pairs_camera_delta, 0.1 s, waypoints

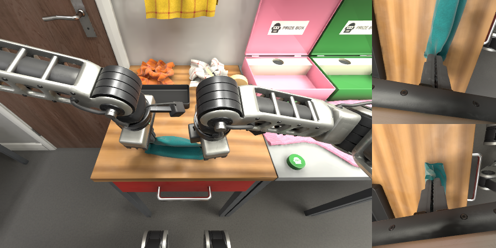R 55 52 430, 4 40 92, 15 90 -40, 2. L -95 34 443, 4 40 92, -12 91 -39, 2. Base. Head 0 52. Camera 1249, 0 -62 -79

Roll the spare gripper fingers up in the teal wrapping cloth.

R: position x=-4 y=+17 z=-1 rotation rx=-0.6 ry=-0.1 rz=-0.3 grip=-2 | L: position x=-2 y=+17 z=-1 rotation rx=-0.3 ry=+0.0 rz=+0.0 grip=-2 | base forward=+0 left=+0 turn_left=+0.0 | head pan=+0.0 tilt=+0.4
